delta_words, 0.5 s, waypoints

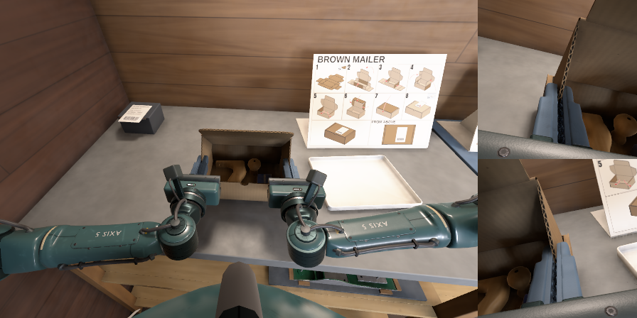R 122 365 371, 4 7 100, 100 -1 -4, 2. L -91 366 383, 7 7 100, 100 0 -7, 3. Base. Head 0 43. Camera 476, 0 68 73, 100 0 0

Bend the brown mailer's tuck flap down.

R right 4 down 2 tipaway 0 close 2 L left 5 near 12 ccw 1 open 17 B500500500
